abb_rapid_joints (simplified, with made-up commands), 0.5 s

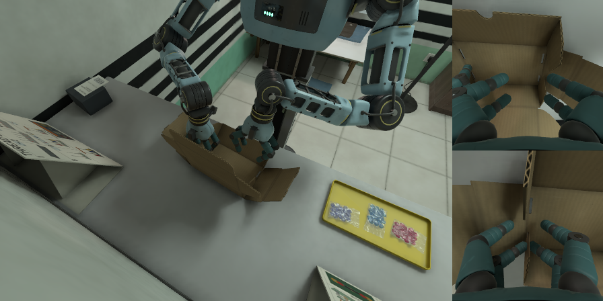R joints 40 29 -60 98 45 -94 -34, 451 -110 40, 6 0 -100, 2 100 0, 40, tips 18 -28 131, 19 28 131, -19 7 126, -19 -7 125. L joints 37 24 -57 112 35 -102 -30, 431 62 100, 22 -2 -97, 5 100 -1, 52, tips 19 34 117, 19 -34 117, -19 -34 117, -19 34 117. Torso joints 792. Base. Camera 793 178 653, -50 -28 -82, -48 88 -1
T_ROB_R: MoveAbsJ [40.3,28.9,-59.5,97.9,45.5,-93.7,-34.5], v10, fine, tool0;
T_ROB_R: g_MoveTo 39.9;
T_ROB_R: Set_thumb [18.4,-28.3,130.8];
T_ROB_R: Set_index [18.6,27.8,131.2];
T_ROB_R: Set_middle [-18.6,7.3,125.7];
T_ROB_R: Set_ring [-18.6,-6.8,124.9];
T_ROB_L: MoveAbsJ [37.5,23.9,-56.8,111.8,34.9,-102.4,-30.5], v10, fine, tool0;
T_ROB_L: g_MoveTo 52.3;
T_ROB_L: Set_thumb [18.6,34.3,117.2];
T_ROB_L: Set_index [18.6,-34.2,117.0];
T_ROB_L: Set_middle [-18.6,-33.8,116.8];
T_ROB_L: Set_ring [-18.6,33.9,116.9];
Set_torso [792.1];
Set_base [0.0,0.0,0.0];

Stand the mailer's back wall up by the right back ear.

T_ROB_R: MoveAbsJ [39.3,29.3,-60.0,97.6,45.1,-92.6,-34.6], v20, fine, tool0;
T_ROB_R: g_MoveTo 40.1;
T_ROB_R: Set_thumb [18.4,-28.7,130.8];
T_ROB_R: Set_index [18.6,27.4,131.2];
T_ROB_R: Set_middle [-18.6,-2.8,120.9];
T_ROB_R: Set_ring [-18.6,1.6,121.2];
T_ROB_L: MoveAbsJ [30.0,39.8,-59.5,130.0,20.7,-91.7,-27.8], v150, fine, tool0;
T_ROB_L: g_MoveTo 52.5;
T_ROB_L: Set_thumb [18.6,34.2,117.1];
T_ROB_L: Set_index [18.6,-35.3,117.3];
T_ROB_L: Set_middle [-18.6,-34.1,116.6];
T_ROB_L: Set_ring [-18.6,35.0,117.2];
Set_base [-0.1,0.0,0.0];
